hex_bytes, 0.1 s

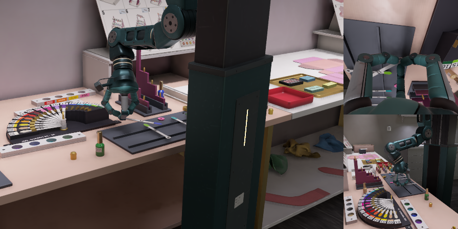R -141 517 1416, -6 100 4, -26 -5 96, 7, tips 0 -14 136, 7 4 133, -12 7 136. Base. Camera 564, 1 33 94, 100 -4 0

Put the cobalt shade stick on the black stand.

83F81B7EE7EC80A71EFFF800800800800800800800800800800800800
